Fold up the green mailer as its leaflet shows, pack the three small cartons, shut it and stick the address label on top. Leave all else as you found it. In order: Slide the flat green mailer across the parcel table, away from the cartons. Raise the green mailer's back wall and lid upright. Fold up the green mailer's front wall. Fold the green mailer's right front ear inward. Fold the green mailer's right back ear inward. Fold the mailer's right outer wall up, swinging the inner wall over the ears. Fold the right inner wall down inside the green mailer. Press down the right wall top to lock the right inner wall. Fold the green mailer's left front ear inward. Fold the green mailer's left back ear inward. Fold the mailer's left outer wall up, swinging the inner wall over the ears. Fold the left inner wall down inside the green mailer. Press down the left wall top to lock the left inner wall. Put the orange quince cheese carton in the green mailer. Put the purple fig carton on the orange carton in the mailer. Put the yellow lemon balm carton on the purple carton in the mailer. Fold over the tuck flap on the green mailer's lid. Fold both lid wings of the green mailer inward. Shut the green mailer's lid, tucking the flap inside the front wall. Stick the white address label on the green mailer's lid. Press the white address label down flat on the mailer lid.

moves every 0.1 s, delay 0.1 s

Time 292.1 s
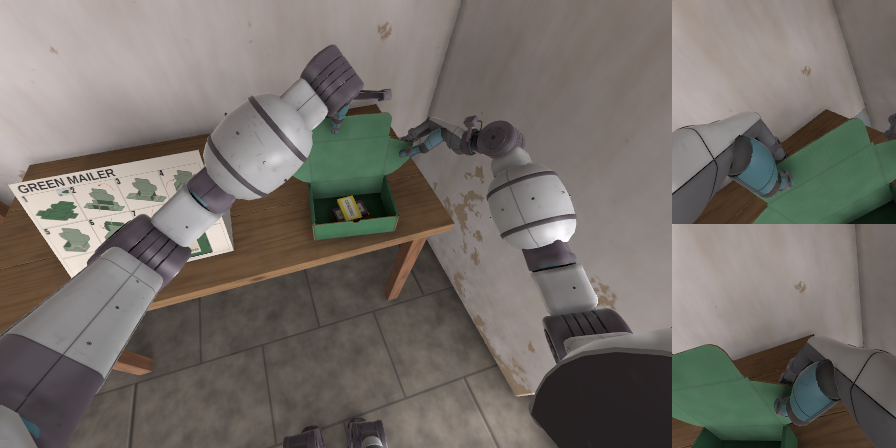C555 R550638412421562501501500600004t521545653i530568655m506572655e612633277 L498611407498598520514521403000t521453653i530435655m506434654e416609308

Rt500504500i500501499 L500500498504500501500t505463482e494500498
Rt501506498i500494498m500497499 L501500495511500502500i497527487m500511494
Rt502519492i499483494m500492497 L501502492516500502500
Rt504531485i499474489m501488495 L500503490517500502500
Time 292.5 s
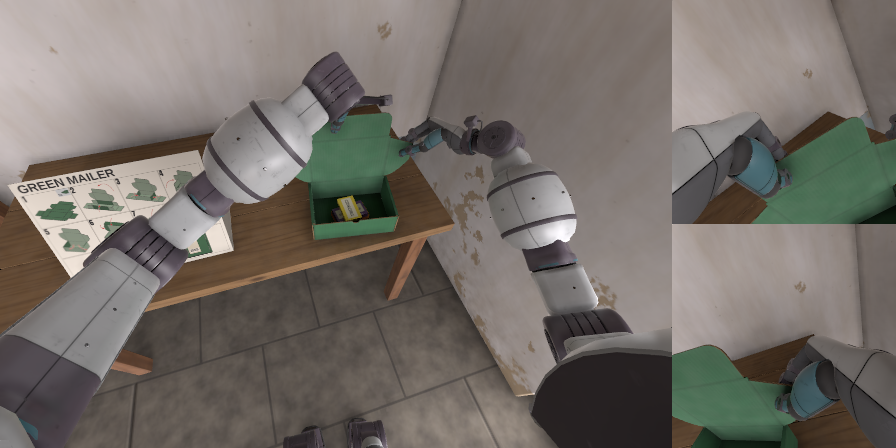C555 R550638412421562501501500600001t521548653i530567655m506571654e612633276 L498611406496595529513530405000t521452653i530435655m505434654e413611305

Rt505535483i499473487m501489495 L501504490517500502500
Rt505536483i499473487m501490495 L501505490518500503500
L501506490518500503500e488513482
L501507489518500503500e488513482
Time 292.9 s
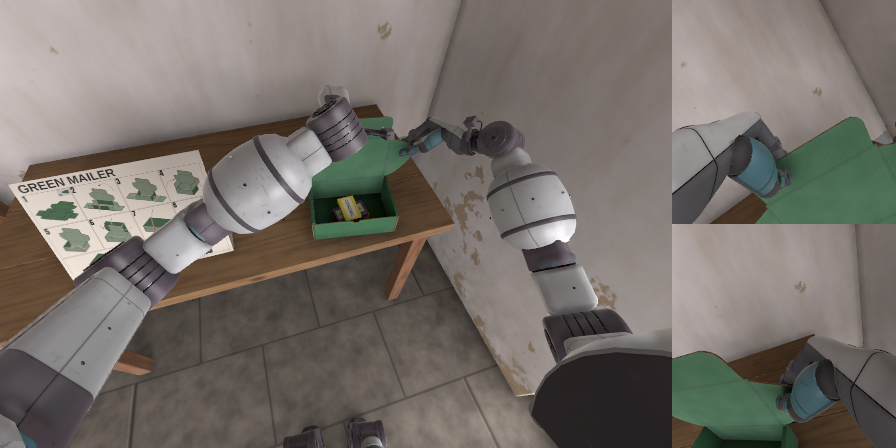C555 R550638412421562501501500600000t521549652i530564655m506568653e612633277 L499611403493585552512552415000t521452653i530435655m505434654e408616299

L501509489518500502500e490514481
L501512488518500502500e492515480
L501516487518500503500e493516479
L501522485518500503500e494517477
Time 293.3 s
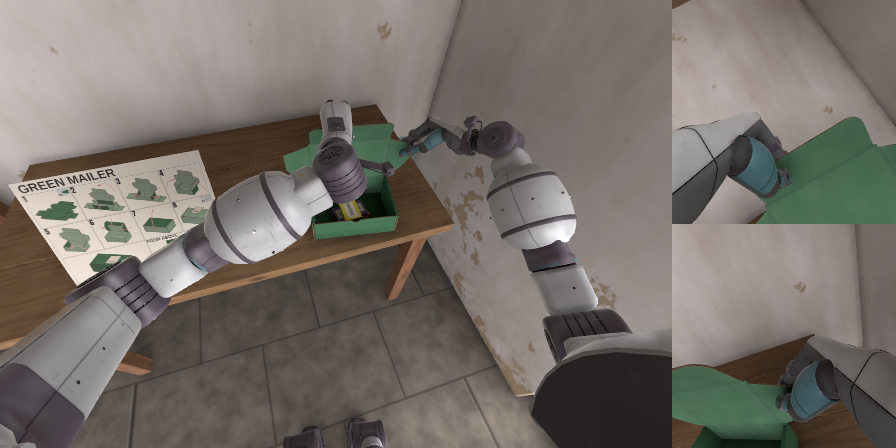C555 R550638413421562501501500600000t521549653i530564655m506569654e612633277 L499613399491570571510571431000t521451652i530435655m505434654e405622291

L501523487514500503500i498529486m502512494e496515481
L500517494507500502500e498508489
Le500503497
L499507504
